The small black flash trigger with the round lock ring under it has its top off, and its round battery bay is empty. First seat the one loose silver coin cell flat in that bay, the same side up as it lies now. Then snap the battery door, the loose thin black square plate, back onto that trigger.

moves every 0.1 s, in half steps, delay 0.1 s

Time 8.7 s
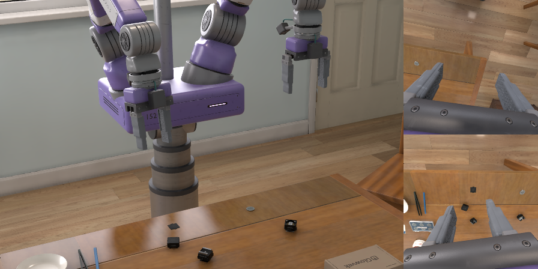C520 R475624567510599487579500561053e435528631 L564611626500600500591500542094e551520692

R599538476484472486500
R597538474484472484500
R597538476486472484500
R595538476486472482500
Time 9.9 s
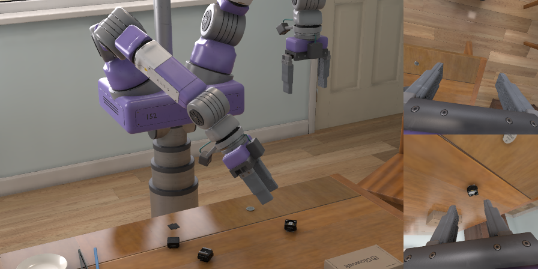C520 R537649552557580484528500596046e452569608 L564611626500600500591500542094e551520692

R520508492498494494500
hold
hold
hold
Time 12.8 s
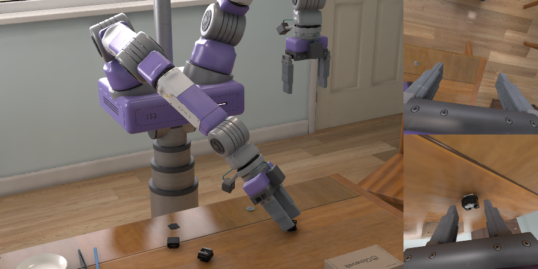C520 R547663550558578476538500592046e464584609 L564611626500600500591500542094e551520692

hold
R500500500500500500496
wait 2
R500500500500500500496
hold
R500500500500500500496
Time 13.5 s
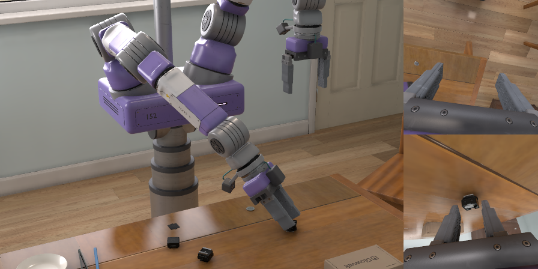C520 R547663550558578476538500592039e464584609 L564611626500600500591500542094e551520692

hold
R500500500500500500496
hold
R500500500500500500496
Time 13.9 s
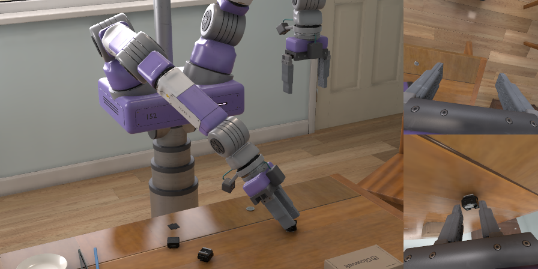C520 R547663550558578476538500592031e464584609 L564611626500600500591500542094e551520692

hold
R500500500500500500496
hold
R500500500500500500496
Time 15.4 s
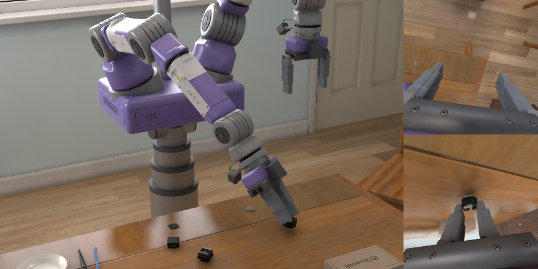C520 R546661550550578462561500580025e472572614 L564611626500600500591500542094e551520692

R494498500500540500500
R494498500500538500500
R492498500500538502500
R490500500500538502500
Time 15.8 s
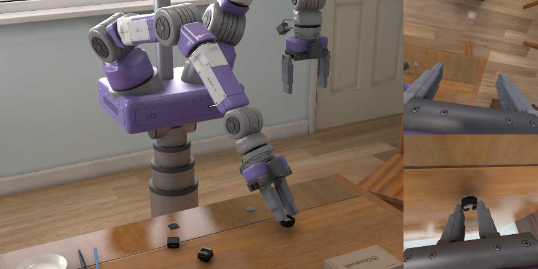C520 R545661550537578449581499559025e487567625 L564611626500600500591500542094e551520692

R492500502500538500500
R492500502498538500500
R494500502498538502500
R494502502500538500500
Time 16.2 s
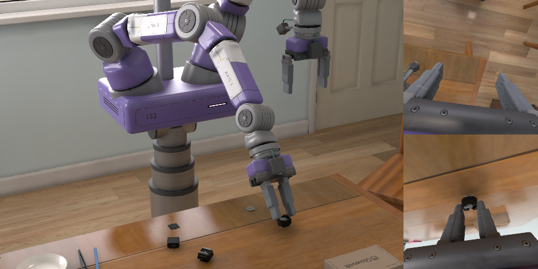C520 R542660550519578440596500530025e502572639 L564611626500600500591500542094e551520692

R492502502500538500500
R492502502500538500500
R494502504500538500500
R492502504500538500500
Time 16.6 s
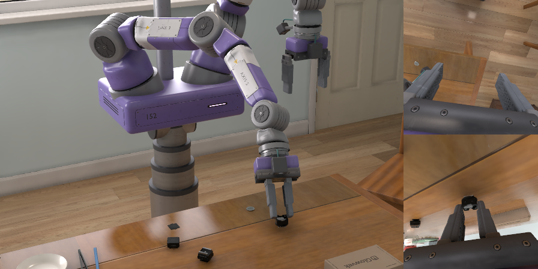C520 R541661550501578437600500501025e508582645 L564611626500600500591500542094e551520692

R490502502500538500500
R492504502500536500500
R494508502500530500500
R494510502500520500500
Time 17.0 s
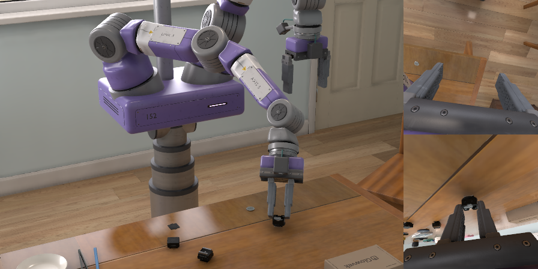C520 R539661551484578439596500474025e506592642 L564611626500600500591500542094e551520692

R496512502500510500500
R500508502500504500500
R500504500
R500502498500500500517
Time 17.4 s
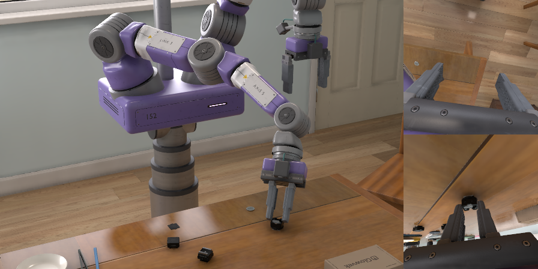C520 R539663551479578441594500466025e504595640 L564611626500600500591500542094e551520692

hold
hold
hold
hold
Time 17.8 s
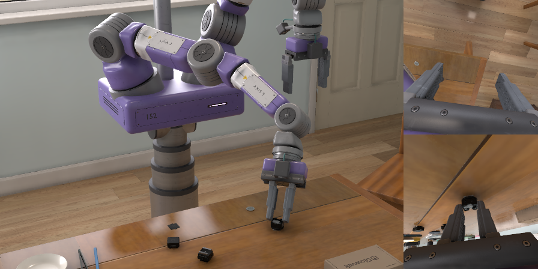C520 R539663551479578441594500466029e504596640 L564611626500600500591500542094e551520692

hold
hold
hold
R500492500
R500482502500498500492
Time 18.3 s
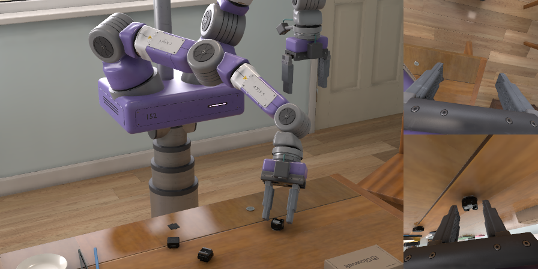C520 R539663551479578441594500466042e504596640 L564611626500600500591500542094e551520692

R500474504502492500500
R496470508502486500500
R492472514504476498500
R490478520504468498500
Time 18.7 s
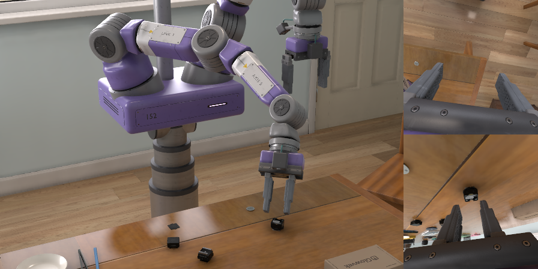C520 R538658552484578440597500474034e507587644 L564611626500600500591500542094e551520692

R487484522504464500500
R485488522506462500500
R485494522506464500500
R485500522506464502500
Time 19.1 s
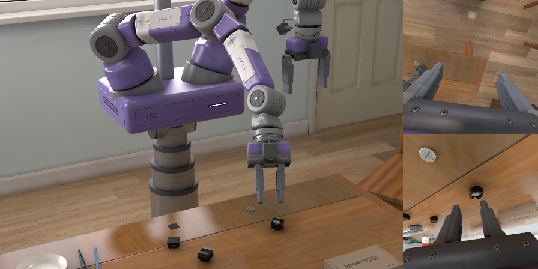C520 R535654557501581441600500502034e507569649 L564611626500600500591500542094e551520692

R487504524506462502500
R487502524506462500500
R487502524506464500500
R487504522506464502500
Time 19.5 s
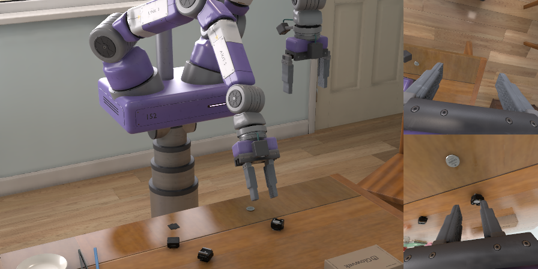C520 R533655562517583447595500530034e499556643 L564611626500600500591500542094e551520692

R487504524506462504500
R487504524506462502500
R487504524506462502500
R487504524506462504500
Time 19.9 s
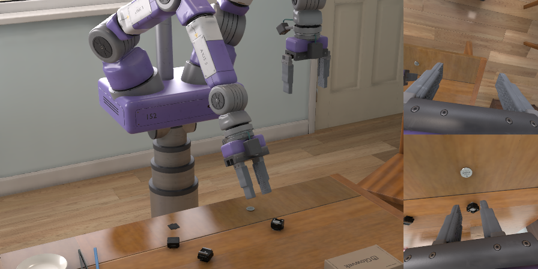C520 R530656568529585457583500556034e487549634 L564611626500600500591500542094e551520692

R487502524506464504500
R487502524504464502500
R489502522504470502500
R492502516502478502500
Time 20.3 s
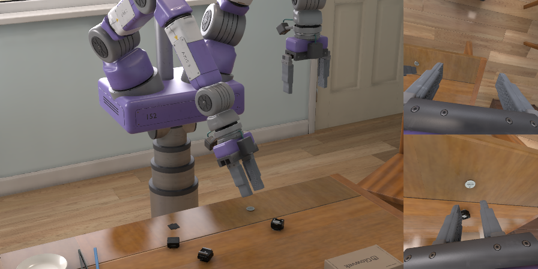C520 R527656573537588470563500578034e470547624 L564611626500600500591500542094e551520692

R496502510502486502500
hold
hold
R500500500500500500500
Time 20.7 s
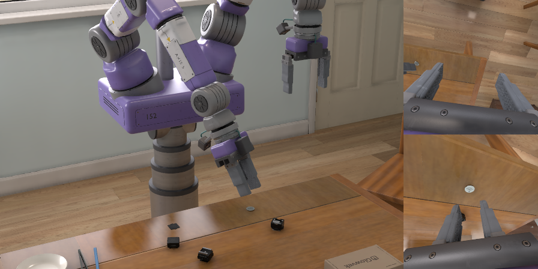C520 R526656575538588473558500582034e467547622 L564611626500600500591500542094e551520692

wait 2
R502508500
R504516498
R506528498
R508536496
R506536496
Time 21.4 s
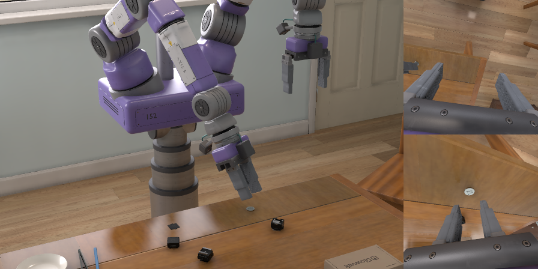C520 R527660574538588473558500582034e469550621 L564611626500600500591500542094e551520692

R504530498
R504520498
R502512500
R500506500
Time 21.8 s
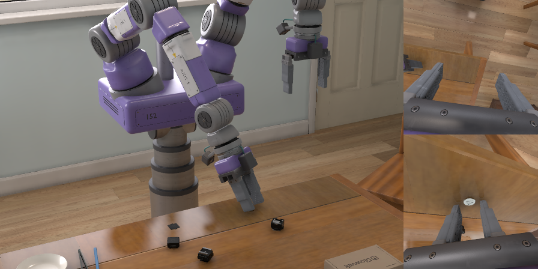C520 R529667574538588473558500582034e472555619 L564611626500600500591500542094e551520692

R500504500
hold
hold
R500502500500500500497
hold
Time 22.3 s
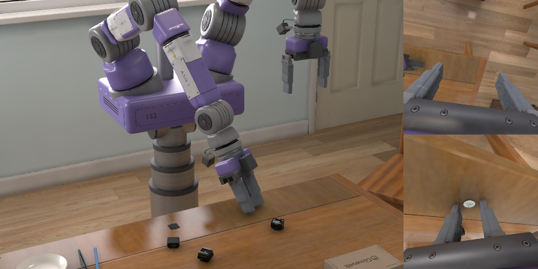C520 R528667574538588473558500581034e472556619 L564611626500600500591500542094e551520692

hold
R500502500500500500497
hold
R500502500500500500497
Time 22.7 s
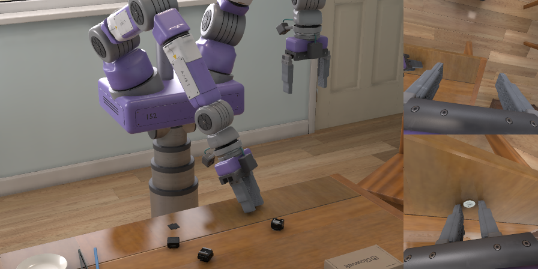C520 R528667574538588473558500581028e472556619 L564611626500600500591500542094e551520692

hold
R500502500500500500497
hold
R500502498500500500497
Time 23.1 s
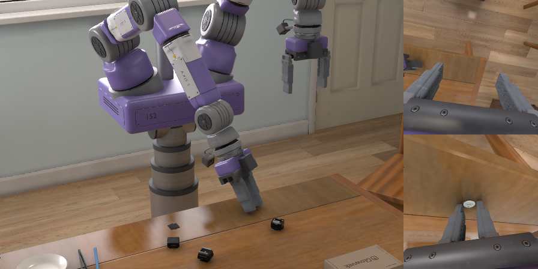C520 R528667574538588473558500581023e472556619 L564611626500600500591500542094e551520692

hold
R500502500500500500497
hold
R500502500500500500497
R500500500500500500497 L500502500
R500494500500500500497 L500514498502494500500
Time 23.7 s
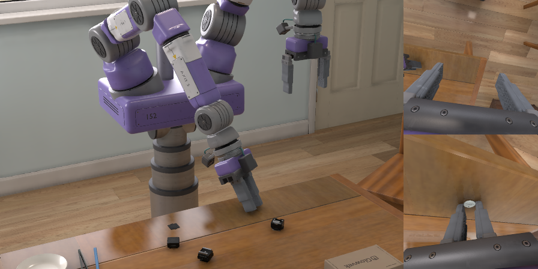C520 R528667574538588473558500582019e471556619 L564611626500600500591500542094e551520692

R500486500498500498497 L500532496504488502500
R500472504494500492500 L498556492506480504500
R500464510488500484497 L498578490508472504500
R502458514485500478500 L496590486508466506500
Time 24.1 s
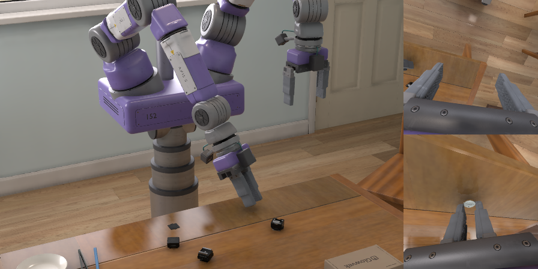C520 R528662575544584469558500581019e469551621 L564623624497600504584500555094e552525684

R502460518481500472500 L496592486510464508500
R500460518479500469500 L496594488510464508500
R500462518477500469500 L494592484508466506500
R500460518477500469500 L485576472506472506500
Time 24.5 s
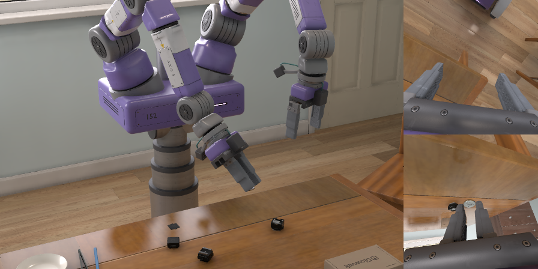C520 R528653579561567457558500581020e466546622 L563643621490599510566499575094e555537671

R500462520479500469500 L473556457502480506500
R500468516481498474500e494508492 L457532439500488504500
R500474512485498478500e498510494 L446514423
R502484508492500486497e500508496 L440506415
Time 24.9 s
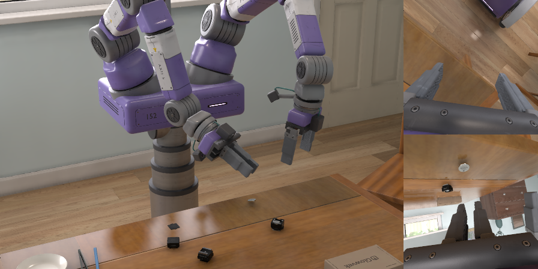C520 R528646582571549449558501582016e465546621 L556651610485598510558500582094e553546663

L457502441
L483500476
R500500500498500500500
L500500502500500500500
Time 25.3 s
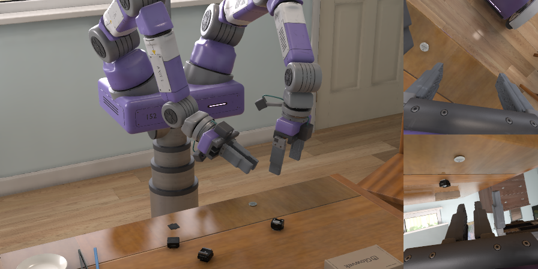C520 R528645583573544448558500582013e465547621 L549652600486598510558500582094e547552656

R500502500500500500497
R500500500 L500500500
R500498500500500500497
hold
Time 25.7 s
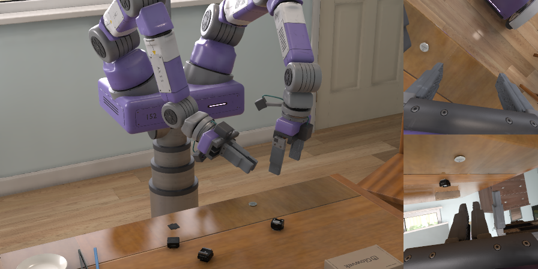C520 R528645583573544448558500582004e465547621 L549652600486598510558500582094e547552656

R500500500500500500530
R500502500 L506500508
R500502500502500502500 L516500520
R500506498508500508500 L529500539
R500512496512500516500 L541500557
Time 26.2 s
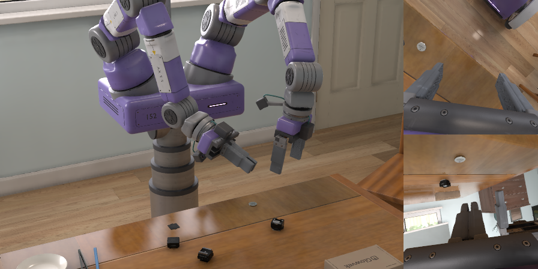C520 R528645583573545448558500582004e465547621 L550652602486598510558500582094e548551657

R500518496515500524500 L545500561
R500522496519500528500 L541500557
R498524496523500531500 L529500541
R496524496523500531500 L515500522
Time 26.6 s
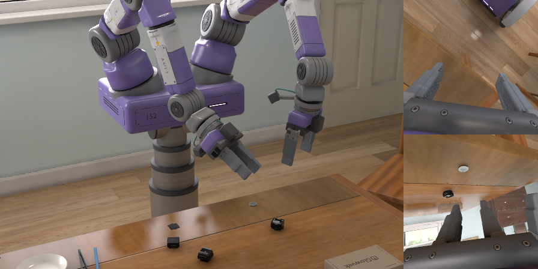C520 R528649582564562454558500582034e466543624 L559652615486598510558500582094e554545664

R498524496521500531500 L506500508
R498526496521500531500
R498522496519500526500
R498516498516500520500
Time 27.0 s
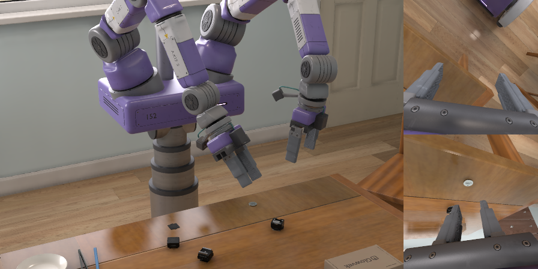C520 R528654581548581466558500582034e468543625 L561652618486598510558500582094e555544666

R498510500510500514500
hold
R500502500
hold
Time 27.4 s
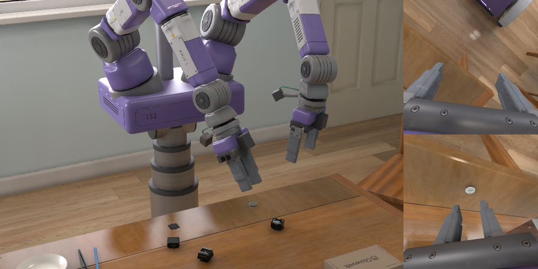C520 R527657581538588473558500582034e470545625 L561652618486598510558500582094e555544666

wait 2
R504506498
R506516498
R508528496
R510536496
